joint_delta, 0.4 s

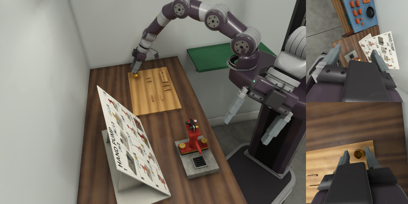R joints 72 57 11 69 -132 -27 97, 312 -723 75, 43 -25 -87, -50 -87 0, 51. L joints -9 2 9 104 0 30 41, 513 115 374, 56 -9 -82, 42 -83 38, 94. Torso joints 690. Base. Camera 909 292 815, -43 -62 -66, -78 63 -8

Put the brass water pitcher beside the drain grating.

R501513508492517510484500 L500500500500500500500501 B500500500
